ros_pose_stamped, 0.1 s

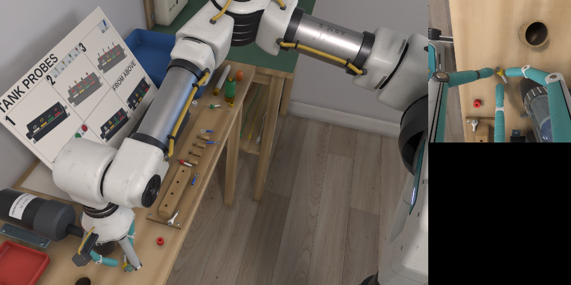R 506 175 34, 0 0 -100, 94 -34 0, 23, tips 0 -18 200, 15 9 200, -16 9 200. Base. Camera 204 397 741, 29 -61 -73, -90 -44 1
pose: {position: {x: 0.5057, y: 0.1749, z: 0.0336}, orientation: {x: 0.817, y: 0.576, z: -0.001, w: 0.002}}
gripper: {position: 0.0235}
thumb: {thumb_x: 0.0000, thumb_y: -0.0184, thumb_z: 0.1995}
index: {index_x: 0.0154, index_y: 0.0090, index_z: 0.1998}
middle: {middle_x: -0.0157, middle_y: 0.0093, middle_z: 0.1998}
base: {forward: 0.0000, left: 0.0000, turn_left: 0.000}

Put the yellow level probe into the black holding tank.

pose: {position: {x: 0.5055, y: 0.1745, z: 0.0108}, orientation: {x: 0.816, y: 0.578, z: 0.000, w: 0.003}}
gripper: {position: 0.0240}
thumb: {thumb_x: 0.0000, thumb_y: -0.0186, thumb_z: 0.1998}
index: {index_x: 0.0156, index_y: 0.0092, index_z: 0.1998}
middle: {middle_x: -0.0160, middle_y: 0.0094, middle_z: 0.1999}
base: {forward: 0.0000, left: 0.0002, turn_left: 0.000}
